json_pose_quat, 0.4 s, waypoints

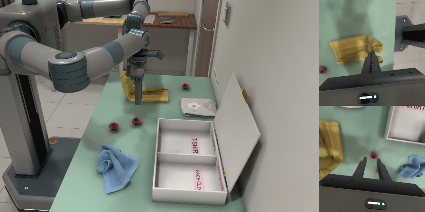R 550 -231 123, 0 0 -100, -1 -100 0, 39. L 480 6 119, -10 0 -99, -99 -5 10, 3. Base. Camera 659 -1222 723, -2 84 -54, 100 4 4
{"right": {"position": [0.550, -0.231, 0.123], "rotation": [0.001, -1.000, 0.003, 0.001], "gripper": 0.039}, "left": {"position": [0.480, 0.006, 0.119], "rotation": [0.038, 0.725, -0.687, -0.037], "gripper": 0.003}, "base": [0.000, 0.000, 0.000]}

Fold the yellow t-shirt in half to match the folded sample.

{"left": {"position": [0.528, 0.010, 0.125], "rotation": [0.057, 0.726, -0.683, -0.061]}}
